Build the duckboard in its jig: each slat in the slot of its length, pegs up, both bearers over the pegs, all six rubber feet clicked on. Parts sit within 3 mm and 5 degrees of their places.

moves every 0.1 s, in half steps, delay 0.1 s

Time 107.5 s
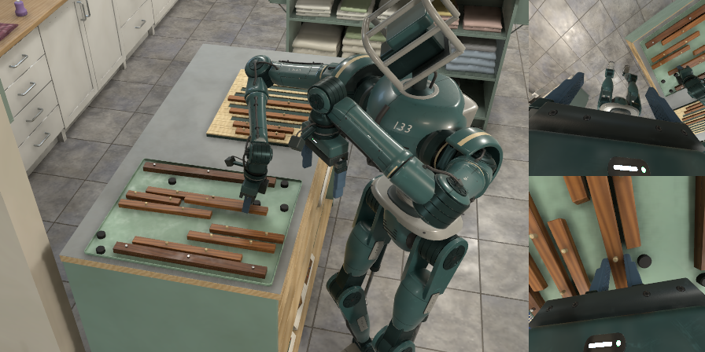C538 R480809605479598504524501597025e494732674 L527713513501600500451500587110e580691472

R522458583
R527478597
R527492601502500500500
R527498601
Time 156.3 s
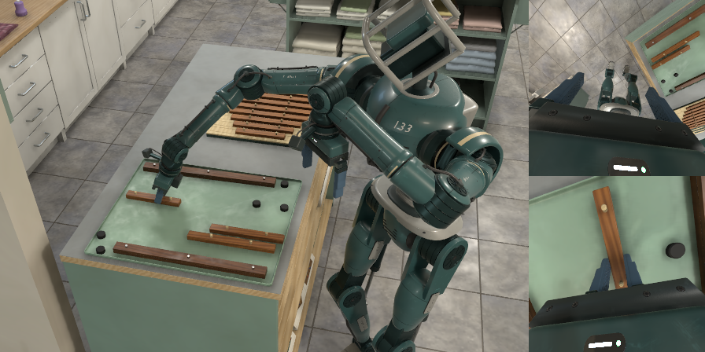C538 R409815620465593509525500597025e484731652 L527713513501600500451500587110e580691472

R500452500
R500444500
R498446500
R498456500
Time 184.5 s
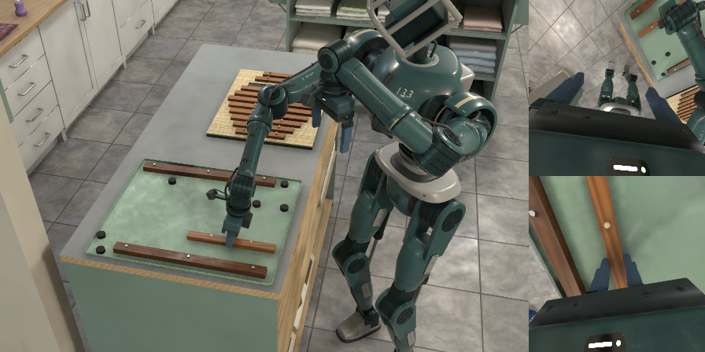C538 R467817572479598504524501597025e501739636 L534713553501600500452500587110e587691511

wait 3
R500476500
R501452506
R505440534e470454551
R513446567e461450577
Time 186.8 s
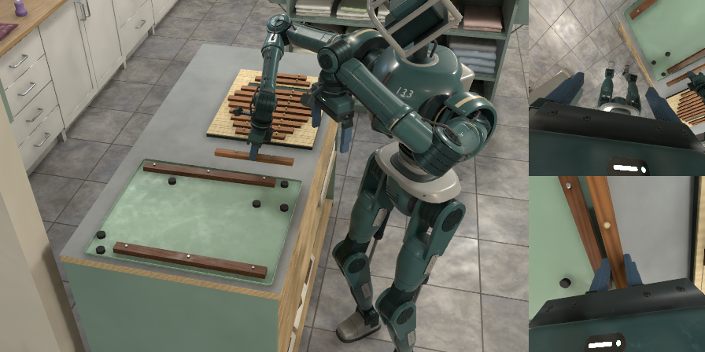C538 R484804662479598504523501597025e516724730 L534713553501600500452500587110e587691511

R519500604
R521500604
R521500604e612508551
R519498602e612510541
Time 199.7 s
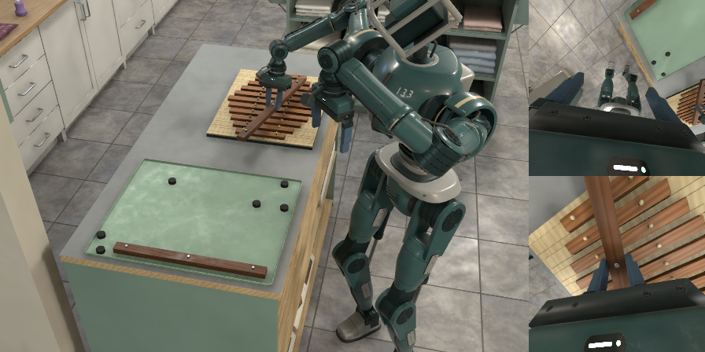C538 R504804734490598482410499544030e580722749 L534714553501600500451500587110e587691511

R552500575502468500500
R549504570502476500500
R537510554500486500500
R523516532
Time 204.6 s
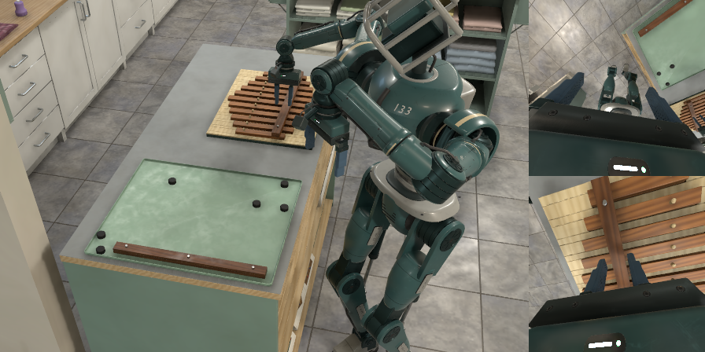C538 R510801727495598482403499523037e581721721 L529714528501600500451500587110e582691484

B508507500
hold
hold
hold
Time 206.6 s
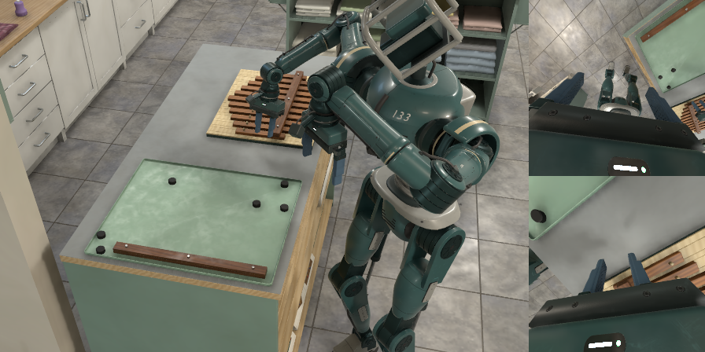C538 R490801679484597484419497558040e559722721 L527713524501600500451500587110e581691482

R458500400496530503500e404512491
R456498401498530502500e395508484
R458500402498530502500
R458500402496530503500
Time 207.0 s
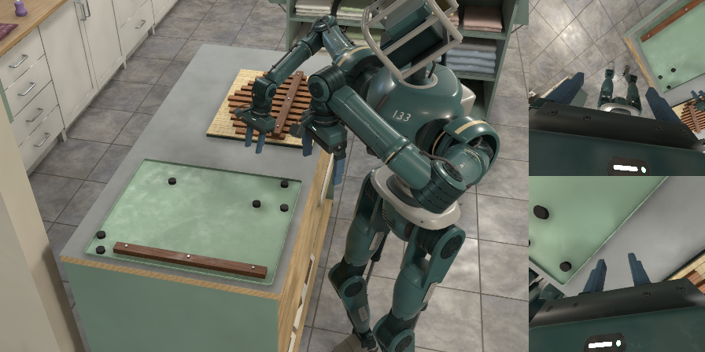C538 R481801657479597486434496575040e536724717 L527713524501600500451500587110e581691482

R458500400496530503500
R456500401499530504500
R458500402499530504500
R458500402496530503500
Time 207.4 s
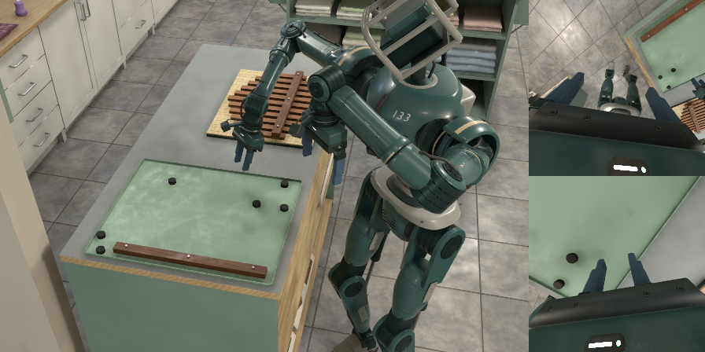C538 R472801635474596490452496587040e511722703 L527713524500600500451500587110e581691482

R458500402496530503500e406492409
R458500402498530502500e415490401
R458500400499530504500e424492397
R458500402497528505500
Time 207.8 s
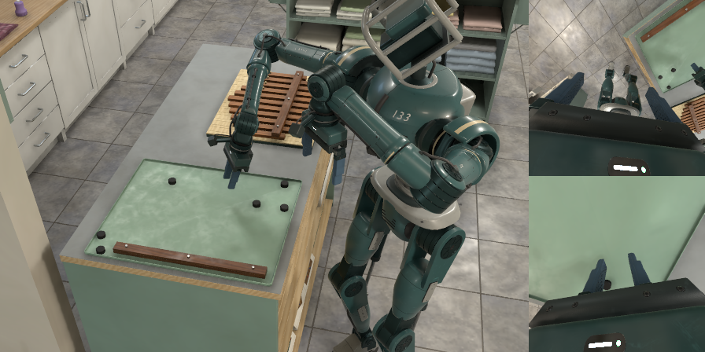C538 R463801614470595495473497596040e493721681 L527713524501600500451500587110e581691482

R460500400496528503500
R460500402498530502500
R458500402499530504500
R458500400497528505500
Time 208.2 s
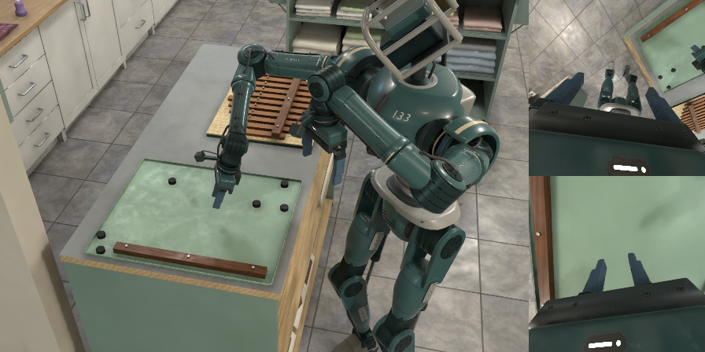C538 R454801592467595501495498600040e484723657 L527713524501600500451500587110e581691482

R460500402496528503500e488512390
R458500402497528505500e498512386
R456502403499526504500e509516382
R461512408498518502500e520522384
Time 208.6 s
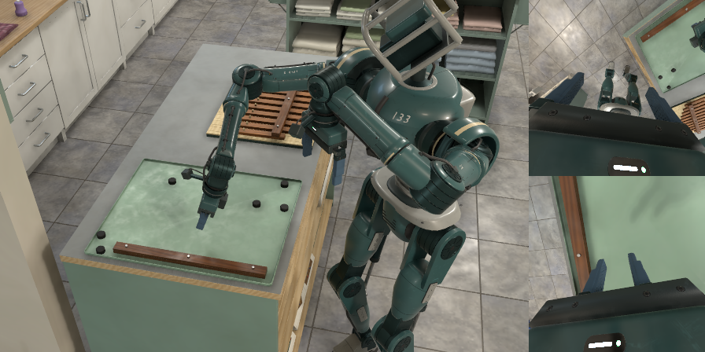C538 R445801570466594506516500599040e484726631 L527713524501600500451500587110e581691482

R467522415498510502500
R477532445
R487534474
R493522493
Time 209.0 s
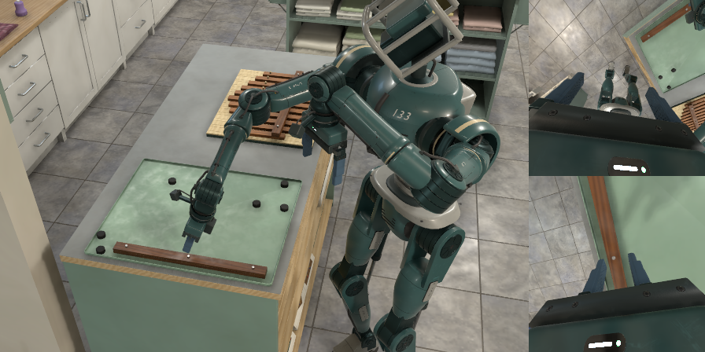C538 R439806555466594508524500597040e490733614 L527714524501600500451500587110e581690481

R498508498
hold
hold
hold
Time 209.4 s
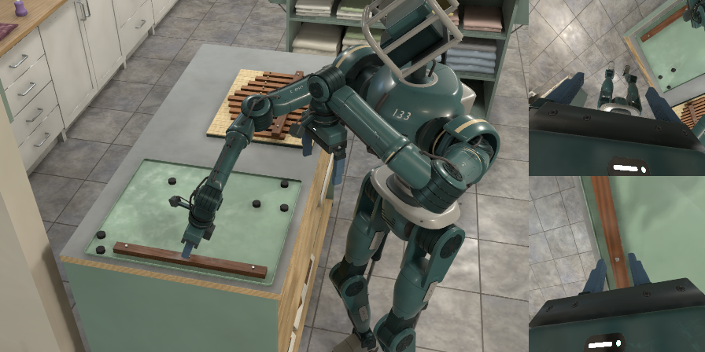C538 R439808554465593508523501597040e490734614 L527713524501600500451500587110e581690481

hold
R496510501e500514500 Le499508504
R494522499
R496530499
R496530499
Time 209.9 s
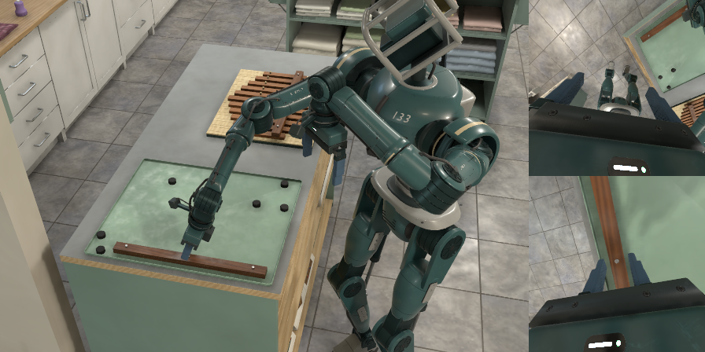C538 R438811554465593508523500597040e491737613 L527713524501600500451500587110e581691482

R500528500
R500518500
R500510500
R500508500
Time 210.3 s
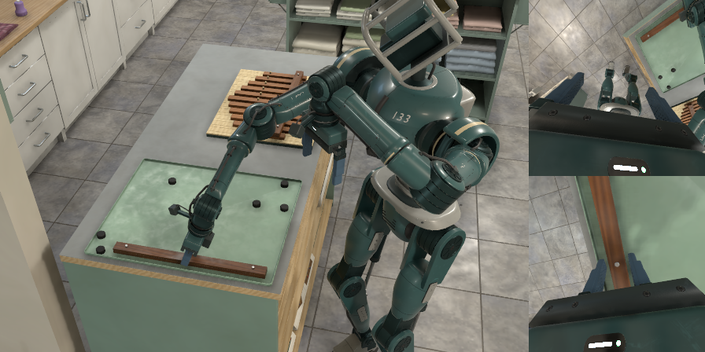C538 R437816554465593508523500597040e492740611 L527713524501600500451500587110e580691482

hold
hold
R500498500500500500460
hold
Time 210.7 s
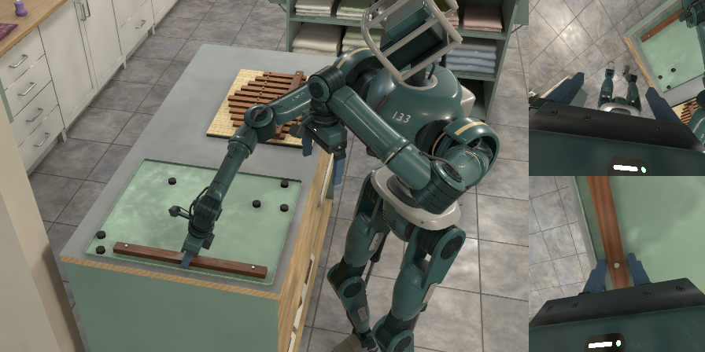C538 R437817554465593508523500597038e492740611 L527713524501600500451500587110e580691482

hold
hold
hold
hold
R500476502
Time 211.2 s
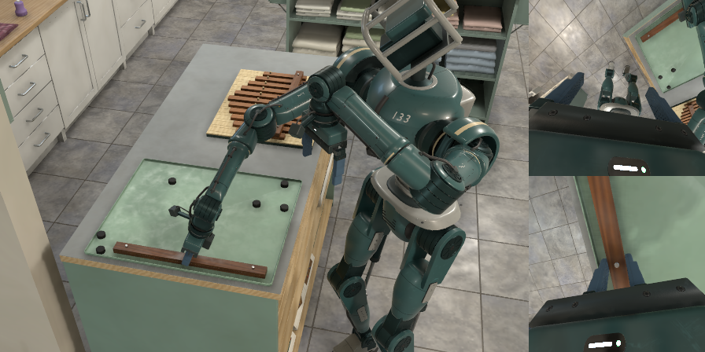C538 R437817554465593508523500597030e492740611 L527713524501600500451500587110e581691482

R499452506
R506434529500502500500
R514432558500504500500e464446583
R519448584500512500500e468450596
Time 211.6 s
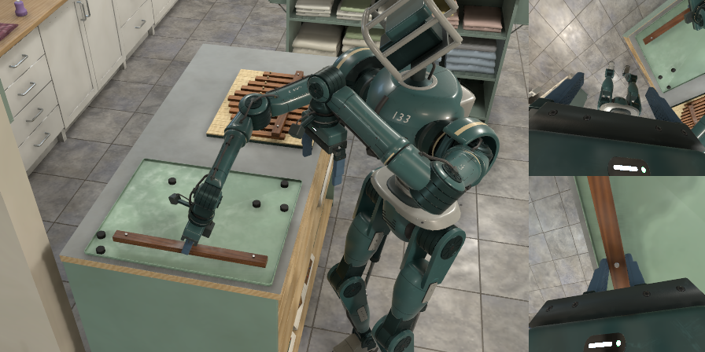C538 R439804561465593508524501597030e486731622 L527714524501600500451500587110e580692482

R524470601500522498500e479466600
R526484609500526498500e487480600
R526492609502526500500e497484596 Le502500498
R528498611502526500500e502490589
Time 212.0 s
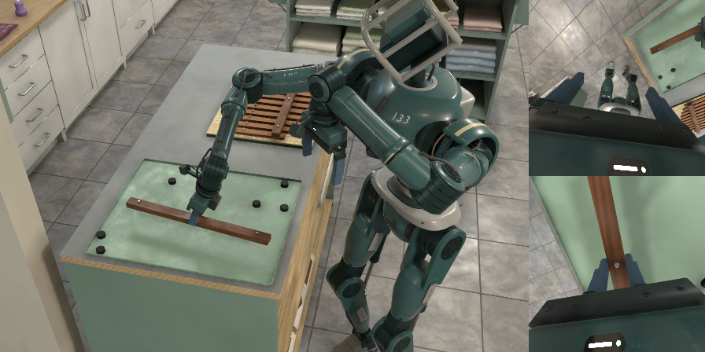C538 R444800583467593513541501591030e483726644 L527714524501600500451500587110e580692482

R528498611500526498500e508490592 Le502496498
R528502611502526498500e516498593
R526500609502526500500e520492588
R527504607500526500500e525492583
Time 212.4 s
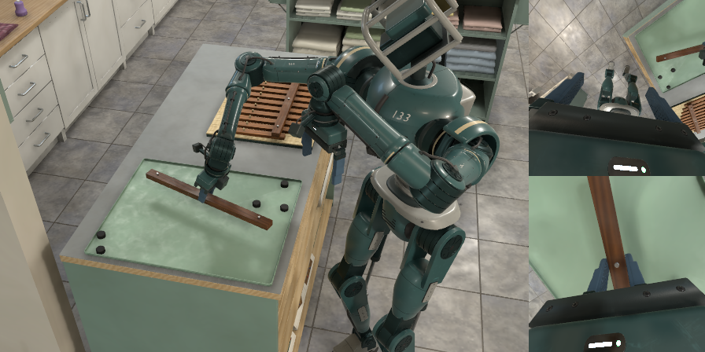C538 R450800607470593520557501582030e486724664 L527713524500600500451500587110e581691482

R526500609500526500500
R526496609500526500500
R528500609502526498500
R527500607502526498500
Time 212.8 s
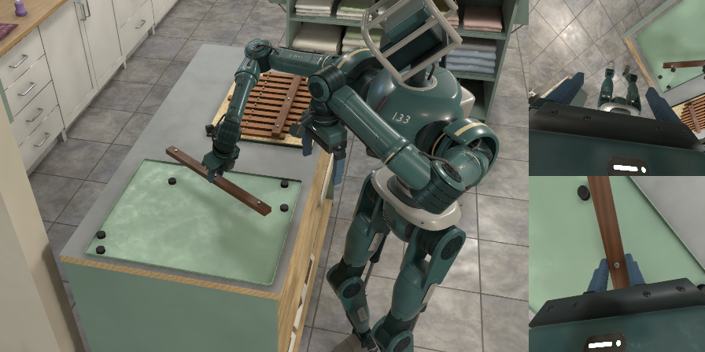C538 R455800631475594525572501569030e494724683 L527713524500600500451500587110e581692482

R527500607500526500500
R527498607500526500500
R527498607502526500500
R527500607502526500500
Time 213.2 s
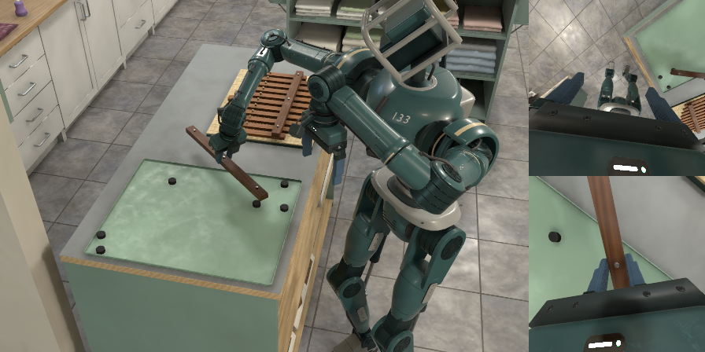C538 R461800654480594529584501554030e507724699 L527713524501600500451500587110e581692482

R526500607500526500500
R526498607500524500500
R527498605500524500500
R527500605502526500500
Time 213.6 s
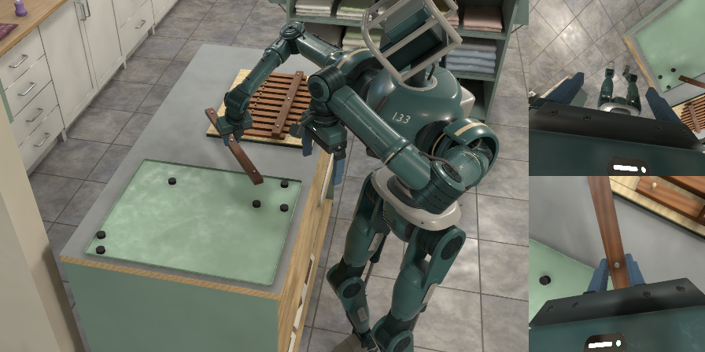C538 R467800678486594532593501537030e523724711 L527713524501600500451500587110e581692482

R525500605502526500500
R525498605500526500500
R527498605500526500500e566504522 Le500500498
R527500605500526500500e558508517
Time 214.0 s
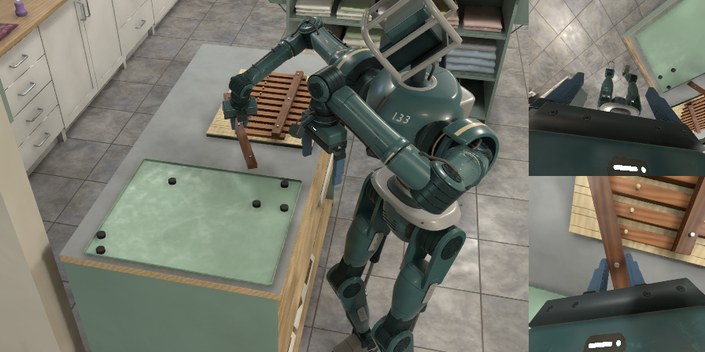C538 R472800701493594534598501518030e538724717 L527713524501600500451500587110e580692482

R527500605500526500500
R527498607502524500500
R527498607502524500500
R527500605502526500500
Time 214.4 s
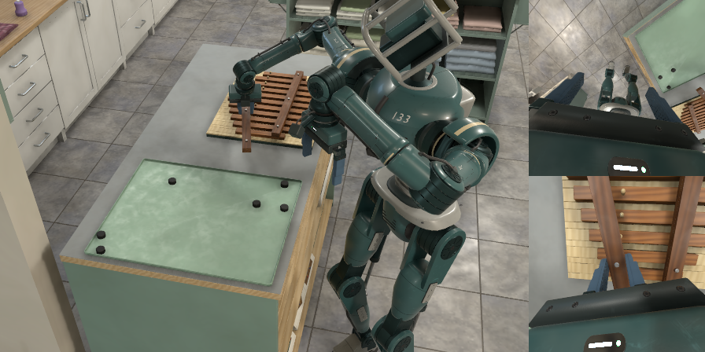C538 R478800724500594534600500499030e547724720 L527713524501600500451500587110e580692482

R525498605500526502500e525504503
R525498605500526502500e519506502
R527500603500524500500e508506500
R524506601502516500500e500508500
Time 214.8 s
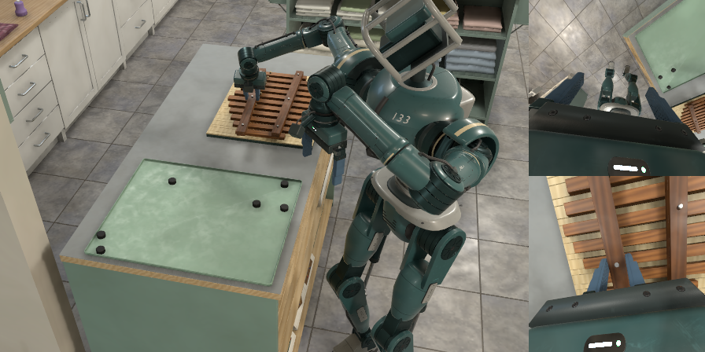C538 R484801747506594533598501480030e551725720 L527713524501600500451500587110e580692482

R522514591502508500500 Le502492500
R514524560e489508498
R506528529e487512498
R500520510e491506498
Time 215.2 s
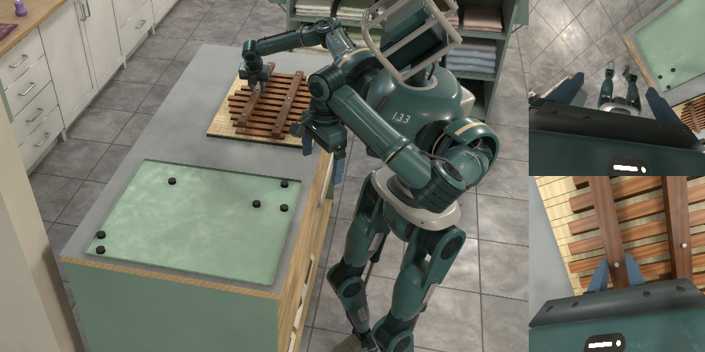C538 R488806761508594533597501476030e549726720 L527713524500600500451500587110e581691482

hold
hold
hold
hold
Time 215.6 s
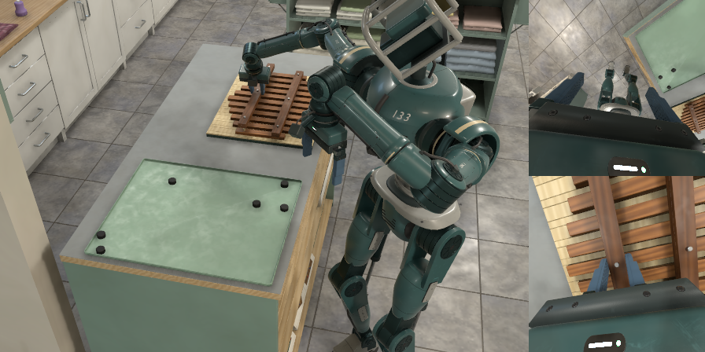C538 R487806762508594534597501476030e548726720 L527713524501600500451500587110e581691481

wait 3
R504502497498500500500
R505506495496498501500
R504510497
R500510500
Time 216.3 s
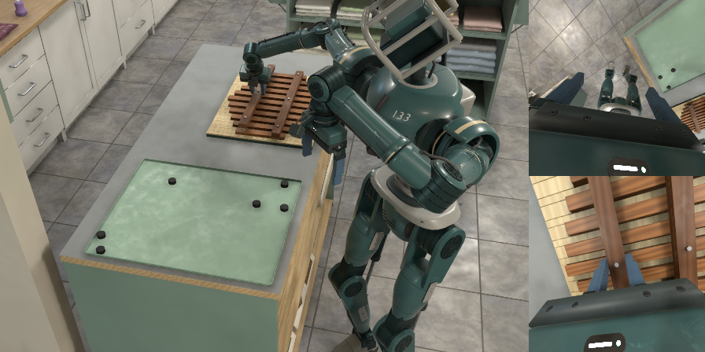C538 R488808761507594532597501477030e549727720 L527713524501600500451500587110e581691482

R498510500
R500510498
R500510498500500500500
R500508498502500500500
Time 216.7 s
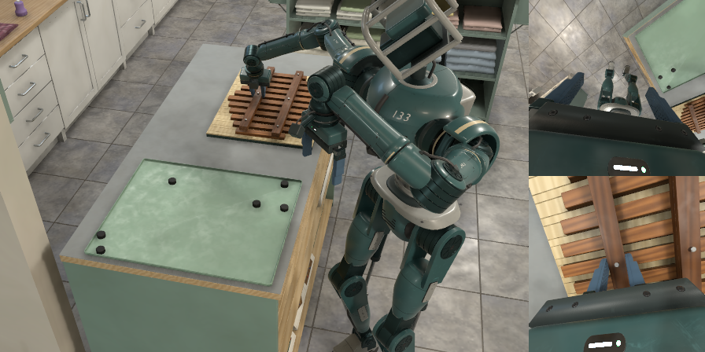C538 R488810761507594532597501477030e548727719 L527713524501600500451500587110e581691482

R500510498
R500510500502500500500
R500506500
hold
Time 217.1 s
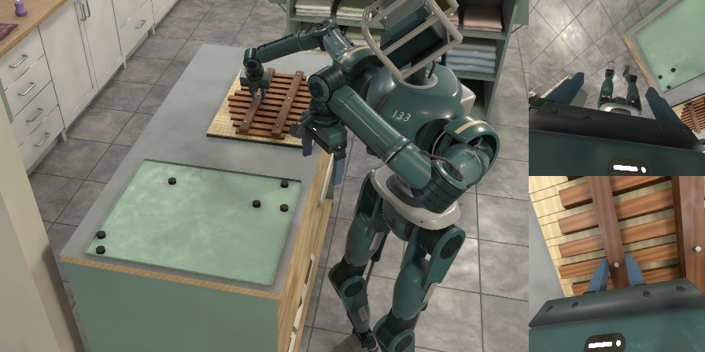C538 R488811761507594534597501477030e547727719 L528713524500600500451500587110e581691482

hold
R500502500500500500515
R502500500500500500507
hold
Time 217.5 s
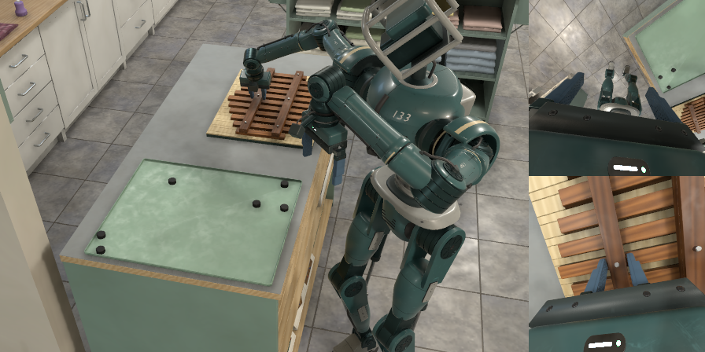C538 R488812761507594534597501477037e547727719 L527714524501600500451500587110e581691482

hold
hold
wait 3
R497476496
R494454489
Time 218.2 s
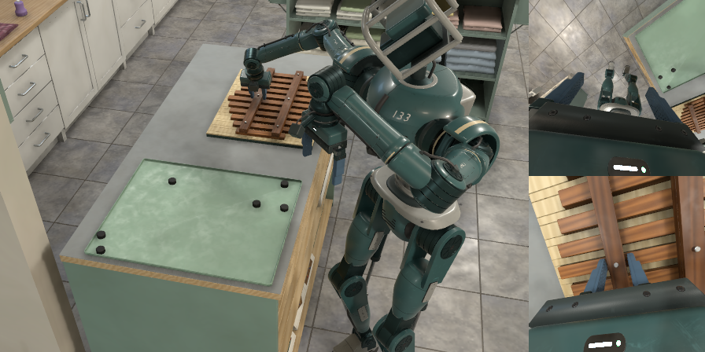C538 R488811761507594534597501477037e548726719 L527713524501600500451500587110e581691482

R476450464500492500500
R459460437498480498500
R447476419498472498500
R444492413498466498500e477502496
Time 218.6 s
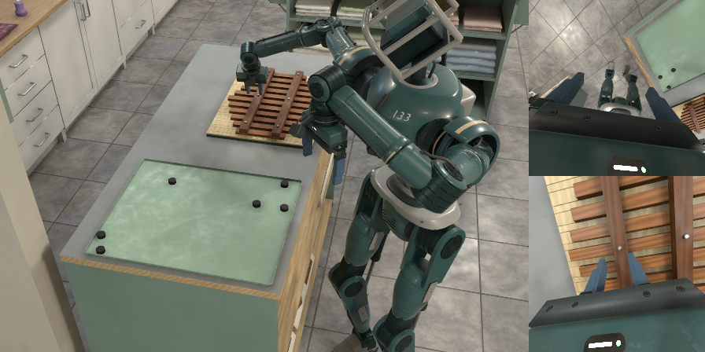C538 R482801751504594534599500487037e548724720 L527713524501600500451500587110e581691482

R442500412496464499500e473502495
R442500412495462497500e466502493
R444500413497462496500
R443500411496462499500
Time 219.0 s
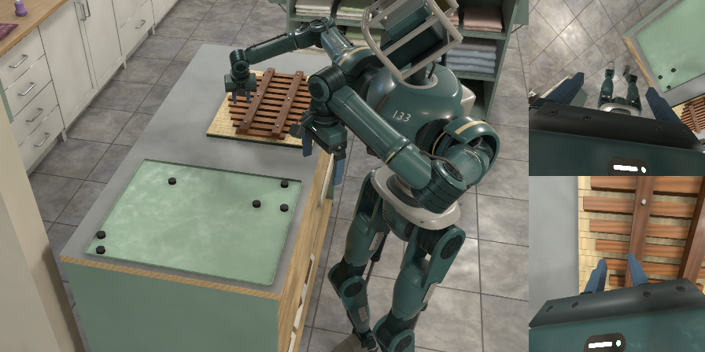C538 R469801732497595532599499515037e540724718 L527713524501600500451500587110e581690482

R446502413496464499500
R444502411496464499500
R443502411495464497500
R444500411497462496500
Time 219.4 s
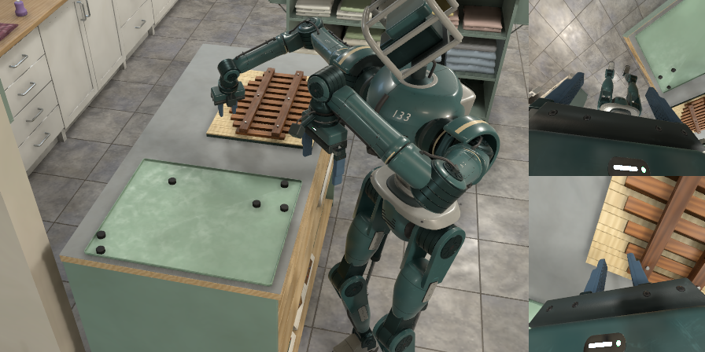C538 R457801712490596527591498541037e529723714 L527713524501600500451500587110e581691481

R444500411498462498500
R443500409496464499500
R443500411496464499500
R444500411496462499500
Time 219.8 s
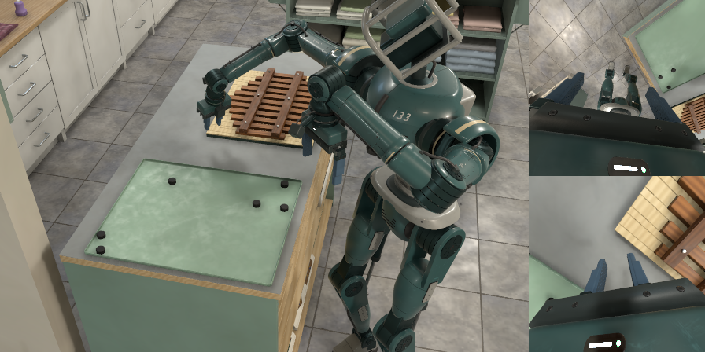C538 R445801693484596522576498565037e516722707 L527713524501600500451500587110e581691481

R444502411496462499500
R445502409496462499500
R443500409496462499500e440496447
R445500411496464499500e442494442
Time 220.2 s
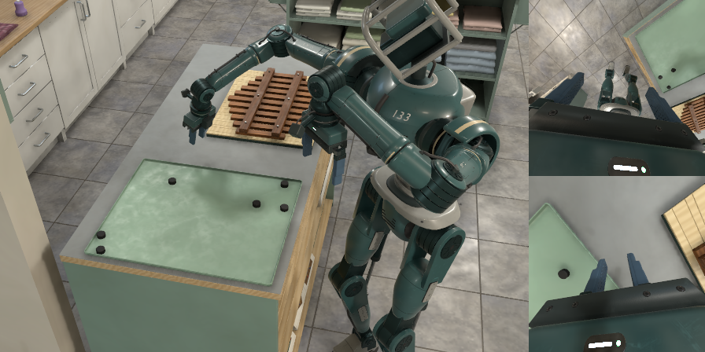C538 R432801673480597514554499584037e504722696 L527713524500600500451500587110e581690481

R443500409496464499500
R445504411498464498500
R448514415498472498500
R454526424498480498500
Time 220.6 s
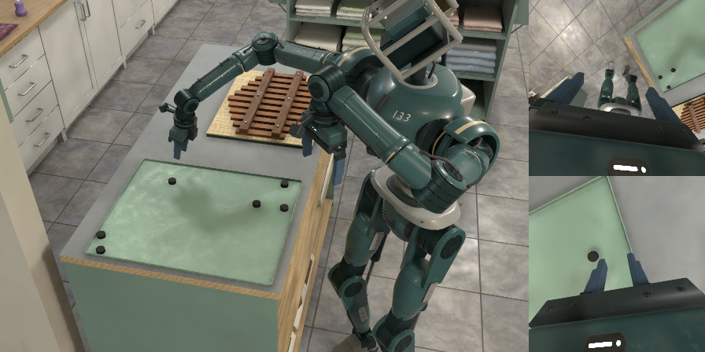C538 R420801653479598506530500595037e493723681 L527713524500600500451500587110e581691482

R469534449
R485536475
R495524495
R500508500
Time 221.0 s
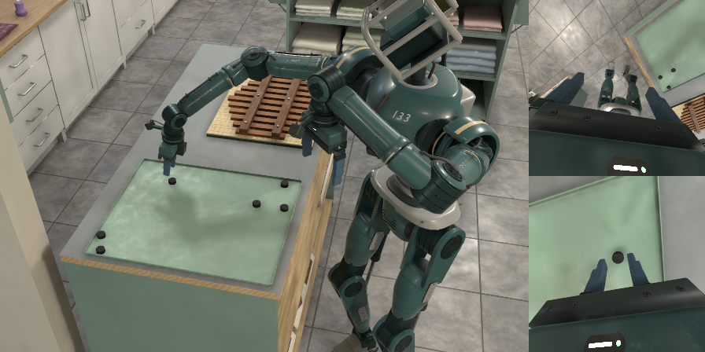C538 R415808644480598505524500597037e489728672 L527713524501600500451500587110e581691482

hold
hold
hold
R500512502500498500500
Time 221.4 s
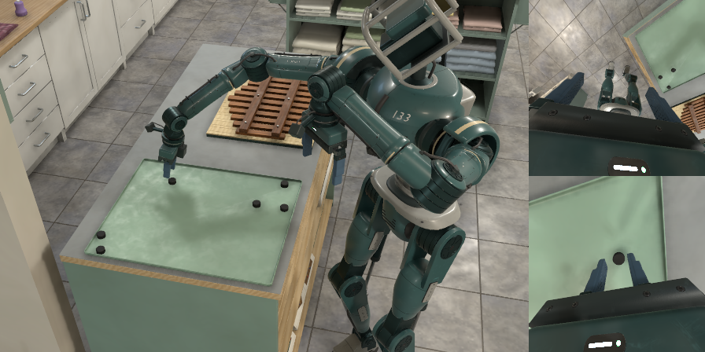C538 R415809644479598505524501597037e489728672 L527713524501600500451500587110e581691482

R502524502
R502530500
R500532500
R500528500e495508487
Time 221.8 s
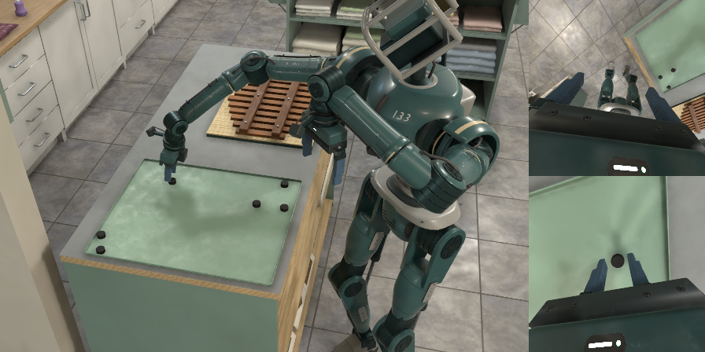C538 R415815644479598504523501597037e488731670 L527713524501600500451500587110e581691482

R502524500
R500516500
R500514500
R498508500
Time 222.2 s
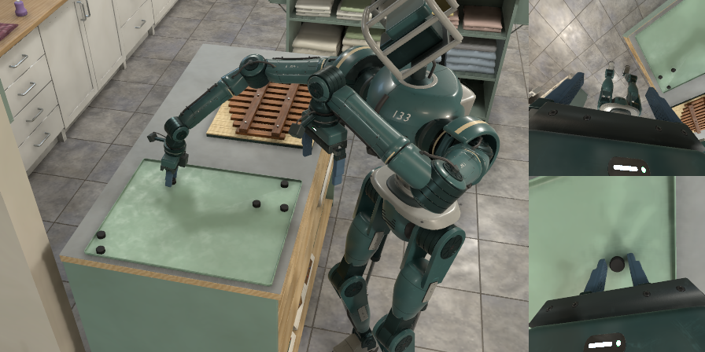C538 R415818644479598504523501597037e488732668 L527713524500600500451500587110e581691482

hold
hold
R500500500
R500494500
hold
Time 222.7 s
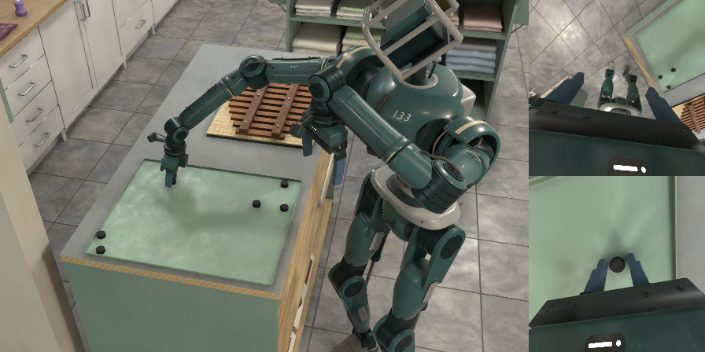C538 R415818644479598505523500597037e488732669 L527713524501600500451500587110e581691482

hold
hold
R500500500500500500463
hold
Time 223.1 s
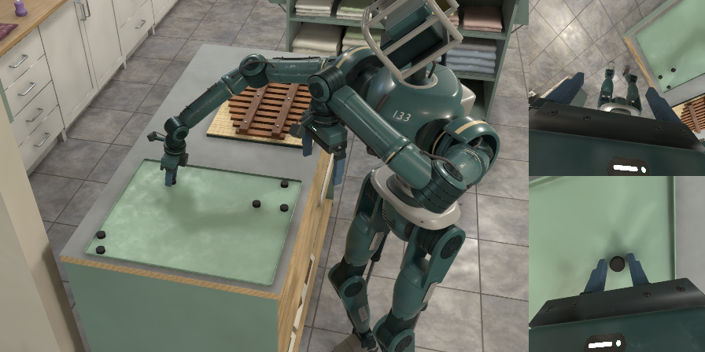C538 R415818644479598504523500597037e488732669 L527713524501600500451500587110e581691482

hold
hold
hold
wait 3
R500476502
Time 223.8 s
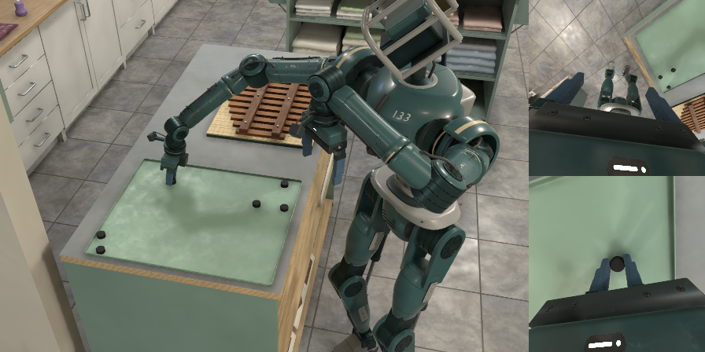C538 R415818644479598505523500597025e488731669 L527713524501600500451500587110e581691482

R504452507
R516438527
R531438551500500502500
R543450571501500504500
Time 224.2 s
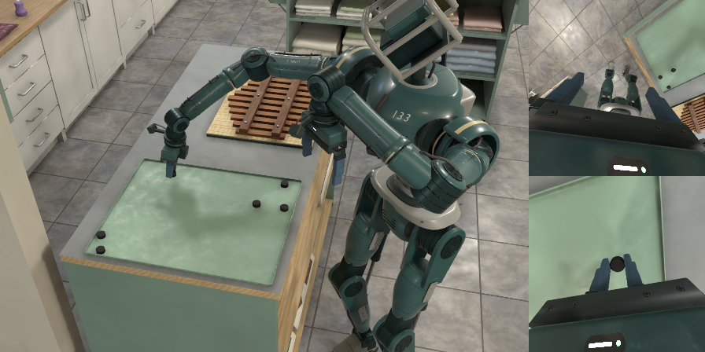C538 R417808648479598505523501597025e492725680 L527713524501600500451500587110e581691482

R549466584501500504500
R552480587501500504500
R552488587501500504500
R555494589501500504500
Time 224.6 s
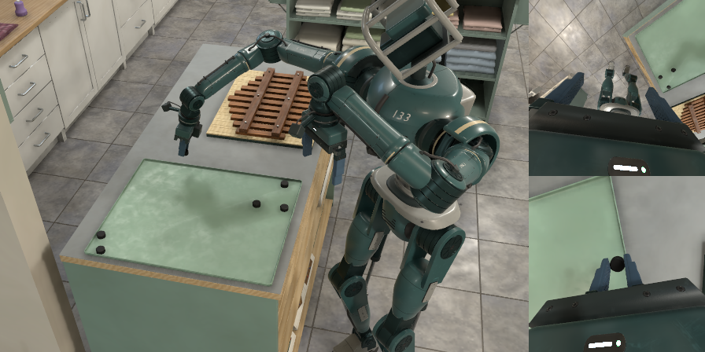C538 R428801666475597505523501597025e506722698 L527713524501600500451500587110e581691482

R555498589501500506500
R555502589503500505500
R555500589503500504500
R553500589501500504500e579504539
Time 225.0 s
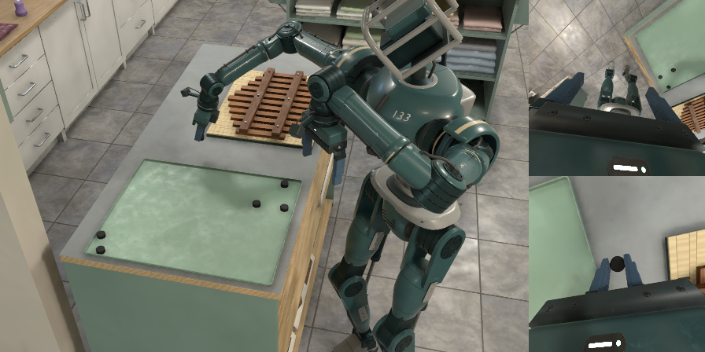C538 R440801686471596507523500597025e523722711 L527713524501600500451500587110e581691482

R553500589501500506500e585508536
R553500589501500506500e582508531
R555500589501500504500e576504524
R555500589501500504500e573504518
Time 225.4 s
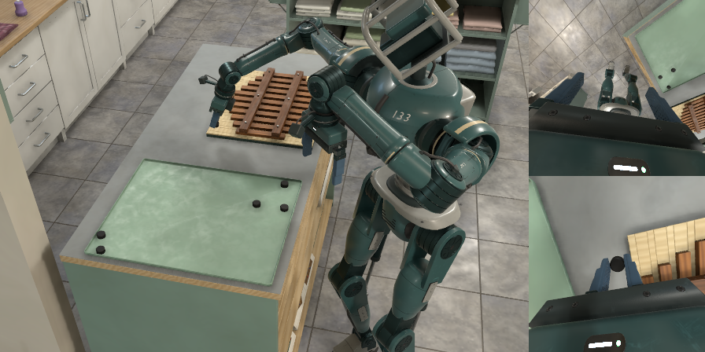C538 R452801706468594507523501597025e540724718 L527713524501600500451500587110e581691482

R553498589503500505500e574504514
R553498589503500505500e567506509
R553500589501500506500
R553500589501502504500
